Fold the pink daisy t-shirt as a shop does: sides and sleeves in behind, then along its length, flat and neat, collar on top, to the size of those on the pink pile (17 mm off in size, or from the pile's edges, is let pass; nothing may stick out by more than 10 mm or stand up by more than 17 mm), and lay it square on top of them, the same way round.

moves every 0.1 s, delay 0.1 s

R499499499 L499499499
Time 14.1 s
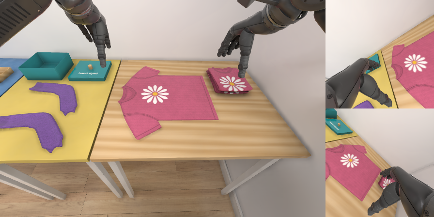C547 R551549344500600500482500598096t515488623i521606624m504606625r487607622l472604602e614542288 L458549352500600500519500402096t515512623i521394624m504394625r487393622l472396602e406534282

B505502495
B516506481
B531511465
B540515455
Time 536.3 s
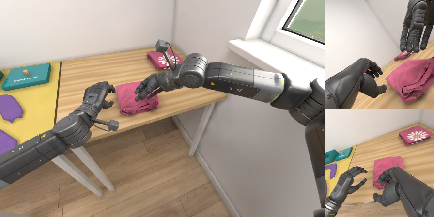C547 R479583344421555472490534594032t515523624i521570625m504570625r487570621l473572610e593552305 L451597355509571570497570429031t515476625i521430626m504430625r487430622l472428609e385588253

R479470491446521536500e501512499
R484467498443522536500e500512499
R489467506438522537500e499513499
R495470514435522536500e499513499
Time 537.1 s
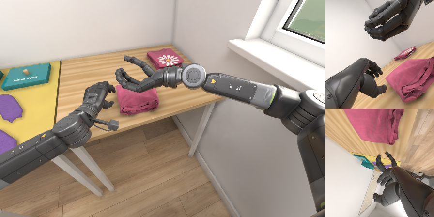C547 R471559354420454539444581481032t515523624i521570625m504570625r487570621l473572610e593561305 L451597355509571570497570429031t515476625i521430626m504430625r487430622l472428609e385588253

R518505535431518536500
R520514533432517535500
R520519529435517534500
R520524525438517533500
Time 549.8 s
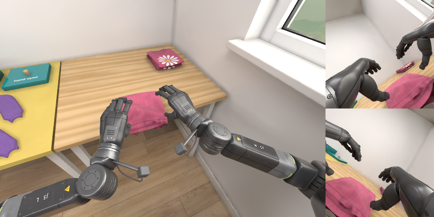C547 R503594343451559564465419547075t515502624i521592626m504591625r487592622l472593608e609596275 L473593328507550586497587450074t515498625i521409626m504409626r487409622l473408608e395603249

R504508489503502502500m500505500r500505500l500504498 L504509488503500500500i500495500m500494500r500493500l500494497
R503508490503501502500t500494500i500506500m500502500r500505500l500504498 L503508489503500500500t500507500i500496500m500496500l499496498
R503507491503501501500m500506500r500505500l499506497 L503508490503500500500i500495500m500493500r500494500l499494497
R502508492502501501500t501492499i500507499m501510500r500507500l500507497 L503507491503500500500t501507499i500493499m500490500r500493500l500493497
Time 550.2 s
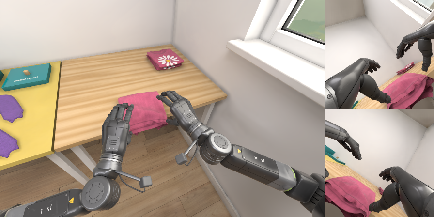C547 R505597339450555568468416544088t514495624i522600626m503596625r487598622l473595607e609601269 L474596324507546588497589454089t515507625i521402626m504403626r487402622l473405607e395606246

R501505494i500505499m501510500r500507500l500506497 L502505494i500494498r500493500
Rr500506500l499506497 L501502497501500500500t500504499r500495500l499493496
Rm500502500l499505497 Ll499496498
R500499500501500500500
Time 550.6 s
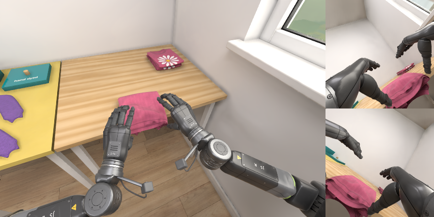C547 R505599338451553569469416544096t515488623i522605624m504606626r487606622l472602604e609604265 L475598322506544590497590456096t515512623i521398625m504394626r487394622l472397603e396608243

hold
R500499499
R500499499500500501500t500501500i499499500r500499500 L499500499501500500500t500499500i500497499r501501500l500501501
R501501497502500502500m500499500l499503499 L498502497503500500500m500501500
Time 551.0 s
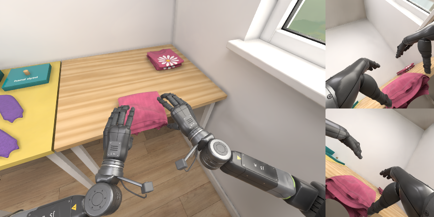C547 R505599338451553569469415543096t515488623i522605624m504606626r487607622l473601604e609604264 L475598322507544590497590456096t515512623i521399626m504394626r487393622l472395602e396608243

R502504496505500504500t500502501i500499501r500498500l499502499 L498505495505501500500t500498501i500498500m500502500r500502500l500501501
R502506494507501505500t500501500m500498499e490522473 L498507494507501499500r500502500
R503507494508501506500t500502501i500498501m500497500r500498500l500499501e486526468 L498508493508501499500t500497501i500501500m500502500r500503500l500501501
R503509494509501506500e480529462 L497509493509501499500m500503500l500501501
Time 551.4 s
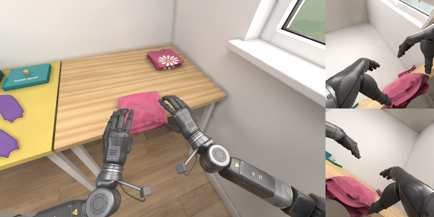C547 R506600336448546572474411538096t515490624i521603625m504604625r487605622l472603603e607609258 L474600321508538592497593463096t515510624i521397625m504395626r488396622l472398603e395609241

R504511494509501506500t500502501i500498500m500497500r500497500e475530458 L497510493510501499500t500497501i500502501r500502500l500502501
R504512495508501505500t500506501i500499500m500499500l500499501e479522466 L497510493510501499500t500496501i500502501m500499500r500502500
R504512495508501505500t500501500m500499500r500499500l500499501e492508484 L497510493509501499500t500498500i500501500m500500499r500501500l500501501
R503511495509501506500t500503500i500499500m500499500r500498500 L497511493509501499500t500499500m500500499r500503500
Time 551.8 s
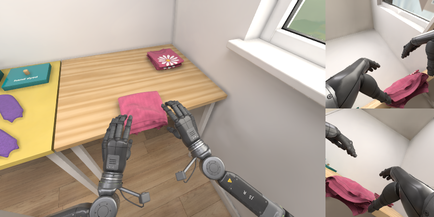C547 R508604335446533577481406528093t515493625i521601625m504602625r487602622l472601604e599619244 L474603318509525596498597475093t515506625i521399626m504397626r488399622l472401605e395610237

R503511494510501507500t500510502i500494501m500496500r500496500l500498501 L498513494510501499500t500491502i500503501m500503500r500504500l500501501
R503512494511501507500t500502500i500497500r500497500 L498514494511501499500t500497500i500497499m500504501r500503500
R503513494511501507500t500502501i500498500m500499500r500496500l500498501 L498513494511501499500t500498499i500497498m500506500r500504500l500503501
R502514495511501507500t500493499i500501499m500499500r500499500 L497514494511501499500m500505500
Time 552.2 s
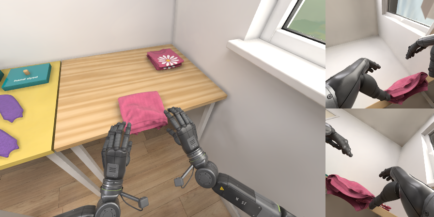C547 R509608333445518582490402515084t516498625i521597626m504599625r487598622l472598606e602617246 L473608316511512599499599488084t515501626i521403627m504401626r488402622l473403606e395611236

R502515496511501507500t499498499i500497500m500495500r500497500l500498501 L497515496511501499500t500499500i500499499m500505500r500504500l500501501
R501516497511502507500r500497500 L497516497511501499500t500497500i500503498m500504500
R501516498511502507500t500501499i500496500m500495500r500496500l500498501 L496516499511501498500t500492501i500495499m500501500r500501500l499498499
R500516499510502507500t500503500i500497500r500497500l500498501 L496514500511501498500t500501500i500492498m500501500r500501500l499500500
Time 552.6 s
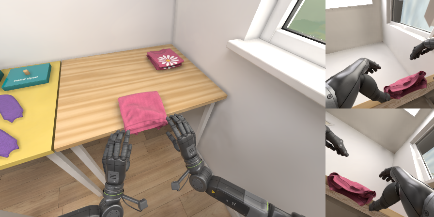C547 R510614331446500584500400500083t515496625i521594626m504594625r487595622l472595607e599618249 L472613315512497599500600503078t515499625i521407627m504407625r488406622l473406607e398613236

R499514501510501506500t500504500i500497500m500498500r500498500l500498501 L496513502511502499500t500498500i500498499m500503500r500503500l500502501
R498512502508501505500t500505500e483505513 L496511503509501499500i500509499
R498509503507501504500m500499500r500499500e486503515 L496509504507501499500t500500499i500509500m500501500r500501500l500501500
R498507504506500504500t500503500i500498500m500498500e487502516 L497506505506501499500t500493500i500500501m500503500r500501500l500501500
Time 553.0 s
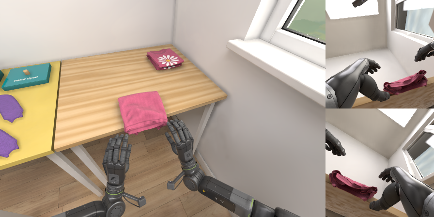C547 R509619332448485584508401488075t515501625i521591626m504592625r487592622l472593608e592622253 L470618315514483598502599517073t515497625i521407626m504409625r488409622l472407608e402615238

R497505506506500504500t500500499i500500499m500499500e486502515 L498505507506501499500t500501500i500499500m500501500
R495503508505500503500t500505500i500498500m500498500e486501516 L499503509505501499500t500498500i500501499
R494502509504500502500t499500500i500501500m499500500e486500515 L500502510504501499500t500491500i500507499m500502500
R494501509503500501500t500499500e489499514 L500501511t501479499i500511500m500505500
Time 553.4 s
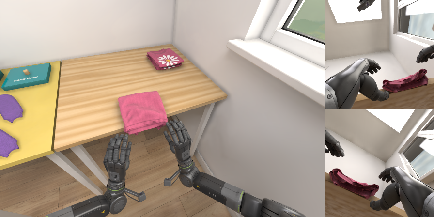C547 R508620334449476583513403480071t515504624i521590625m504590625r487592622l472593608e586622259 L469620318515476596504597524070t515495625i521408626m504410625r488409622l473411609e406616241

R495500508502500501500t500498500m500501500e491498513 L500500510t500503500i500501500m500499500
R495500507e493499510 L500499510500500500500m500498500
R495499507 L501499509
R496499507 L501499509
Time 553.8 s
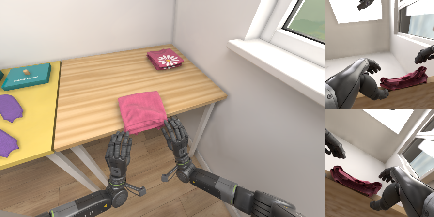C547 R506621337449474582514404478073t515503624i521591625m504591625r487592622l472593608e582622264 L470620322516474595504597525067t515493625i521411626m504411625r488409622l473411609e408617244

R496498507 L502498508
R496498505 L501498508
R496498504 L501498507
R497498504 L501499506
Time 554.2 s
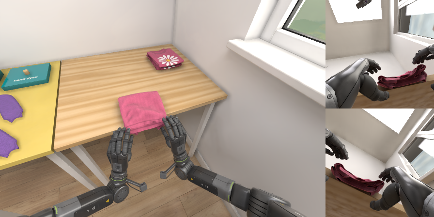C547 R504621340449474582514403478073t515503624i521591625m504591625r487592622l472593608e580622265 L470620326516474595504597525069t515495625i521411626m504411625r488409622l473411609e410616246

R498498504 L501498505
L501498503
hold
hold
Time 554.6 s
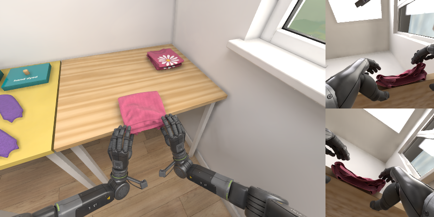C547 R504620341449474582514403478073t515503624i521591625m504591625r487592622l472593608e579621266 L470619328516474595504597525069t515495625i521411626m504411625r488409622l473411609e411616247

L500499499
hold
R500498499 L500498500
R499495499 L501496500501500500500
R499493499 L502493500
R500492498 L502492500
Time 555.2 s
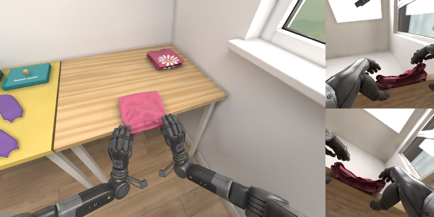C547 R503619341449474582514403478073t515503624i521591625m504591625r487592622l472593608e579621266 L471619328516474595504597526069t515495625i521411626m504411625r488409622l473411609e411616247

R501491497500501500500t500501500m500499500r500499500l500499500 L502492500l499497499
R501491497 L501493499
R500491497t500502500i500499500r500498500l500499500 L502492498r500503500l499499500
R500492497t500501500m500499500 L501492497t500495500i500502500m500502500r500506500l500503500
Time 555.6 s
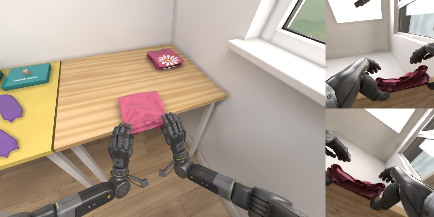C547 R504617341450474582514403478072t515503624i521591625m504590625r487591622l472592608e581621266 L471616328516474595504596526070t515496625i521411626m504411625r488410622l473411609e410616248

R500491497t500502500r500496500l500497501 L501492498t500501500i500499500m500501500r500502500l500499500
R501491497500500499500t500507500i500497500m500498500r500494500l500495501 L501493498t500494500i500503500m500502500r500504500l500503500
R501491498499500499500t500501500i500499500m500499500r500498500l500498501 L500492499499500500500t500501500i501500500m500501500r500498500l500501500
R500492499t500507500i500496500m500497500r500496500l500496500 L500492499t500497500i500502500r500502500l500502500
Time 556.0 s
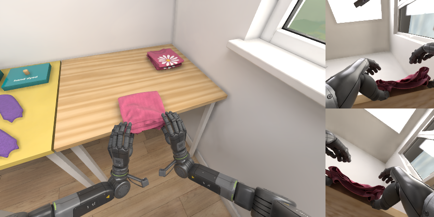C547 R504614340450475583513403478066t515507624i521588625m504589625r487586622l472588609e583621266 L472614328516474595504597526065t515492625i521412626m504412625r488414622l473413609e409615247

R499492499499500499500t500499500i500498500m500498500r500501500l500499500 L500492500498500501500t500501500m500501500r500498500
R499492500498500499500l500501500 L500492500498500501500t500498500r500503500l500501500
R500491500498500499500t500498500m500499500l500501500 L500492501497500501500t500501500m500501500r500499500l500499500
R499492501497500499500l500501500 L500492501497500500500t500497500i500502500m500501500r500504500l500501500
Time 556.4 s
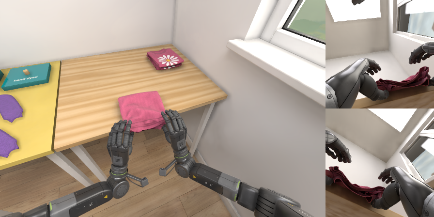C547 R504611340449477583512403481064t515508624i521586625m504587625r487586622l472588609e585620265 L472611328516477596503597523064t515492625i521413626m504413625r488415622l473414609e407614247

R499492501497500498500t500501500i500499500r500497500l500498500 L499492502497500500500t500501500i500501500r499500500l500499500
R499492501497499498500t500507500i500497500m500499500r500495500l500496500 L499492502497500500500t500496500i500502500m500501500r500503500l500502500e493494502
R499491501498500498500t500501500i501500500r500498500l500498500 L499491502497500501500t500489499i500505500m500504500r500503500l500503500
R499491502498500498500t500507500i500496500m500497500r500496500l500496500 L500492502497500501500t500499500i500502500m500502500r500499500l500499500
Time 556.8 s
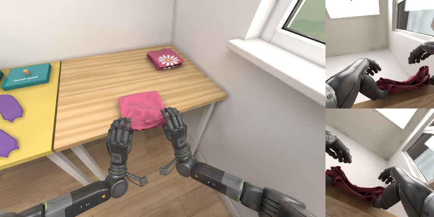C547 R503609341448482584510402485059t515511624i521585625m504586625r487583622l472585609e588619265 L472609329516481597503598519060t515490625i521415626m504414625r488417622l473415609e405613247

R499492502497500498500t500499500i500499500m500499500r500501500l500501500 L500492502496500501500t500495500i500504500m500504500r500504500l500503500
R499492502497500498500t500502500i500498500r500497500l500498500 L499492503496500500500t500504500i500499500m500501500r500499500l500499500
R499492501497500498500t500498500m500499500r500502500l500502500 L499492502497500501500
R499495500 Li500499500
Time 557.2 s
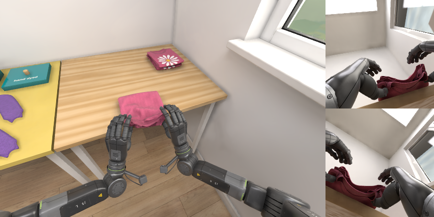C547 R503606342448486584507401488057t515512624i521583625m504584625r487582622l472584609e589618265 L471606330516486598502599514052t515486625i521418626m504418625r488419622l473417610e402611247

hold
hold
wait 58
R500499500499500500500 L499499499499500500500
R501499500t500501500r500498500l500498500 L499499499498500500500
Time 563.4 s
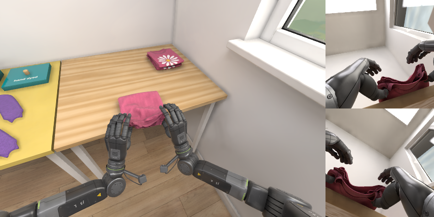C547 R502605342448488585506401490057t515511624i521583625m504583625r487584622l472585609e590618265 L471605331516487598501599513056t515489624i521417626m504417625r488417622l472415609e401610247

R501499500498500499500m500499500r500499500l500499500 L498499499497500500500
R501499500498500499500m499500500r500499500l500499500 L498499498497500500500t500499500r500501500l500501500
R501499501498500499500i500499500m500499500l500501500 L497499498497500500500i500501500m500501500
R501499501498500499500i500499500r500499500l500499500 L497499498497500500500i500502500l500501500
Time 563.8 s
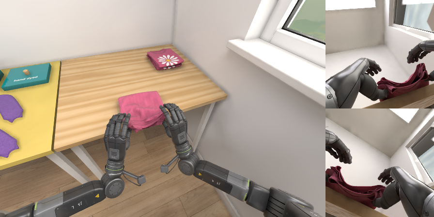C547 R503606343448491585505400492056t515511624i521583625m504583625r487582622l472584609e591617264 L471606330516491598501600509056t515489624i521417626m504418625r488417622l473415609e400610246

R501499501497500498500t500505500i500498500m500499500r500495500l500495500 L496499499497500500500t500495500r500505500l500505500
R500499501497500498500t500501500m500498500r500499500l500499500 L497499499497500500500t500499500m500501500r500501500l500501500
R500499502497500498500t500504500i500497500r500495500l500496500 L497499500497500501500t500496500i500502500m500502500r500505500l500505500
Rt500499500i500499500m500499500r500501500l500501500 L497499500497500501500t499500500i500501500m500501500r499500500l500499500
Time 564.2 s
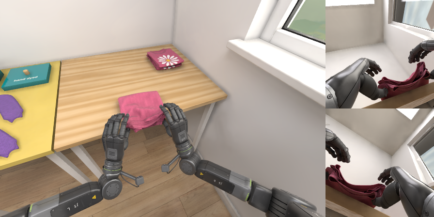C547 R503606343448495585503400496052t515514624i521581625m504582625r488580622l472582609e592617264 L469606330516495599501600505052t515486625i521419626m504419625r488420622l472418610e398609245

R500499501498500499500m500499500l500502500 L496499501t500501500r500499500l500498500
R500499501 L497499500498500500500
R500499500499500499500 L498499500t500501500
hold
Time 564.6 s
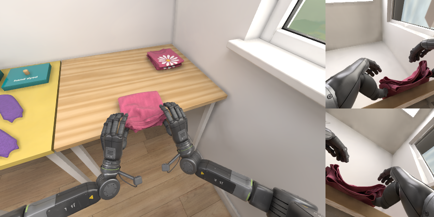C547 R503606344448498585502400498052t515513624i521580625m504580625r487580622l472583609e593617264 L468606331516498599501600502052t515487625i521420626m504420625r488420622l472417610e397608244

R500499499
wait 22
R499499500499500499500t500501500r500499500l500498500 L500499500499500500500t500499500r500501500l500501500
R499499500498500499500t500502500i500498500m500498500r500498500 L500499501498500500500t500497500i500503500m500503500r500502500
R499499501498500498500t500506500i500497500r500494500l500494500 L501500503497500501500t500493499m500502499r500506500l500506500
R499500501497500498500t500502500i500498500m500498500r500498500l500499500 L501500503497500501500t500498500m500502500r500502500l500500499
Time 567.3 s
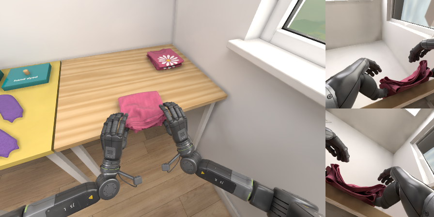C547 R503606345448500585501400500051t515514624i521580625m504580625r488579622l472581609e593616264 L468606331516500599501600500050t515486625i521420626m504420625r488420622l472418610e397608244

R498500501497500498500t500504500i500497500m500498500r500496500l500496500 L501500504496500501500t500497500i500503500m500501500r500504500l500505500
R498500501496500498500t501512498i500493499m500496499r500496500l501495500 L500500503496500501500t500490499i500507499m500504500r500504500l500505500
R499500501496500498500t500501500i500499500m500499500r500498500l501498500 L500500503496500501500t500498500i500503500r500502500l500503500
R499500501496500498500t500507499i500496500m500497500r500496500l500496500 L500500503496500501500t500494499i500505499r500504500l500505500
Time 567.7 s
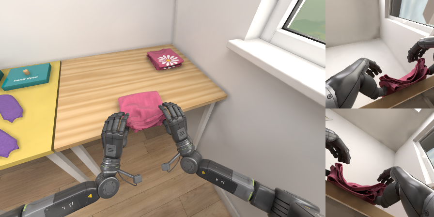C547 R502607345448505585498400504041t515520624i521575625m504577625r488574622l472576609e593616264 L468607333516505599499600495040t515480624i521425625m504423625r488426622l472423609e396608244

R499500501497500498500t499496500i500501500r500501500l500501500 L500500503497500501500t500503500i500499500r500499500l500499500
R499499501498500498500t500497500 L500500502497500501500m500502500r500499500l500499500
Lt500503501
Rl500501500 Lm500501500
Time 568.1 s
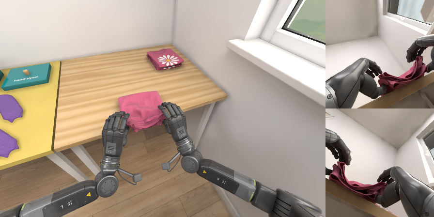C547 R502607346448510585495400509038t515521624i521573625m504574625r488573622l473575609e594616263 L468608334516510598498600490037t515478624i521427625m504426625r488427622l472425609e396607244

R500499499
hold
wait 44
R500500499t500501500m500499500r500498500 L500500500t500498500i500501500m500501500r500502500l500501500
R500501499t500503500i500499500r500495500l500495500 Lt500496499m499500500r500506500l500505500
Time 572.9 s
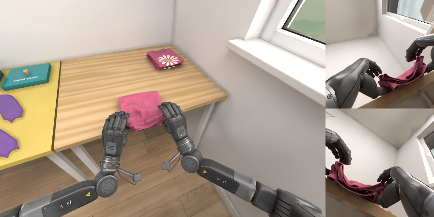C547 R502607346448510585495401509040t515519624i521574625m504574625r487574622l473576609e594616263 L468608334516511598498599490037t515480625i521427625m504427625r488426622l472424609e395607244

R500502499499500499500t501512498i500495499m500497499 L500501499t501487497i500506499m500503499l500506500
Rt500504500i500496500m500496500r500496500l500497500 L500501499t500495500i500504500m500504500l500503500
R500501499t499502501i500497501m500496501l500498500 L500502499499500500500i500504501r500502500l500502500
R500501499t499500501i500498501m500496501r500497500l500496500 L500501499t499501502i500502501m500503501r500503500l500503500
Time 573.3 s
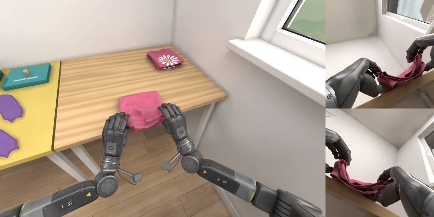C547 R502608346448511585494401510029t516527623i521570624m504571625r488569622l472572609e594616263 L468608334516511598498599490025t516471623i521431625m504430624r488432622l472429609e396607244

R500502499t500502500i500496500m500496500 L500501499t499499500i500504500m500504500
R500501499499499500500t500504499m500498499r500495500l500495500 L500501499t500495499i500504499m500501500r500505500l500505500
R500501499t501513497i500493498m500496498r500495500l500496500 L500501499499500500500t501486496i500508498m500504499r500505500l500505500
R500501500t500503500i500496500m500495500l500496500 L500501499t500497500i500504500m500504500
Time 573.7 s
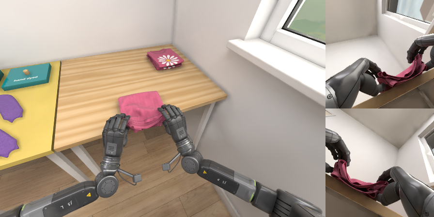C547 R502609346448512584494401510023t515528624i521566625m504566625r488565622l472567610e594616263 L468609334516512598498599489020t515469624i521436625m504434625r488436622l472434609e396608244

R500501499t500500501m500496501 L500501499t500500501
R500501499t499498502i500498501m500497501r500497500l500496500 L500502499t499502502i500502501m500504501r500502500l500503500
R500501499500500499500t500501501i500496500m500496500 Lm500504500
R501502499499500499500t500504500i500495500m500495500r500496500l500496500 L500501499t501491497i500505498m500502499r500505500l500505500
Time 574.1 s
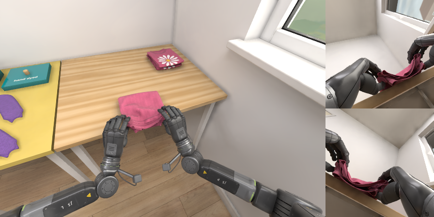C547 R502610346447512584494401511015t515531624i521562625m504561625r488561622l472562610e594616263 L468610334516512598498599488012t515467624i521440625m504439625r488440622l472438609e396608244

R501501499t500505500i500495500 L500501499499500500500t502480492i500511496m500505497r500506500l501505500
R500501499t501509498i500496499m500498499r500495500l500496500 L500501499t503473488i500514494m500507497
R500501499t502519493i499491496m500495497r500495500l500495500 L500501499t503477490i499513495
R500501499t503528487i499486494m500492496r500495500 L500501499l500501500
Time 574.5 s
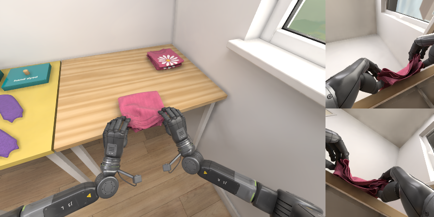C547 R502611346448514584493401512006t516536624i521557625m504557625r487556622l472558610e594616263 L468611334516513598498599487003t516460623i522442624m504442624r488446622l473443609e396608244

hold
R500500499t503525489 Lt503478490i500514495
Lm501506498l500501500
Lt503477490
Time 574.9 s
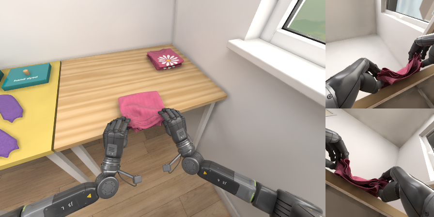C547 R502612346448514584493401512003t515538623i521558625m504556624r487552622l472555610e594616263 L468612334516513598498599487003t516460623i521442625m504442624r488446622l473444609e396608244

Rt503525488l500499500 Li499515495r500501500
Ri499485494 Ll500501500
Lt502477489i498516494m500507497r500502500
Lt502476489l500501500
Li498516494
hold
hold
Ll500501500
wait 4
Lm500507497
hold
hold
R500496500498500499500 L500497500498500499500i498517493
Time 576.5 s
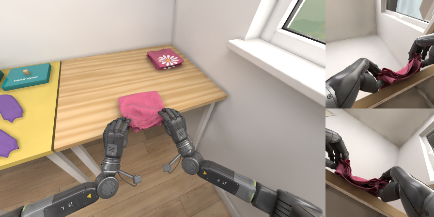C547 R502612346448514584493401512003t515539623i521558625m504556624r487552622l472554610e594616263 L468612334516513598498599487002t516460623i522442626m504443624r488448622l472447609e396608244

R500493500496500498500 L500494500496500499500
R500490500494500498500 L499491500494500498500
R500490499493500498500e501503491 L499490499494500498500
R500489500493500498500 L499489500493500498500
